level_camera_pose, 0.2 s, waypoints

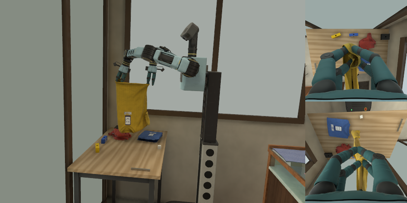R -9 150 1803, -9 100 0, -13 -1 -99, 0, tips 19 -2 131, 19 7 133, -19 20 132, -19 6 127. L -248 149 1819, -32 94 13, 14 -9 99, 0, tips 19 -3 129, 19 -18 132, -19 -8 132, -19 7 128. Base. Camera 1450, 1 16 99, 100 -4 0
R498537701491600500487499401000t500500500i500500500m500500500r500500500 L438537705468594513514491599000t500500500i500500500m500500500r500500500 B500500500

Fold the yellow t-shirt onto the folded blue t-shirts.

R497537699491600500489499401000t500527482i500461469m500459475r500527477 L434537703465593514512490599000t500480486i500541474m500537471r500472481
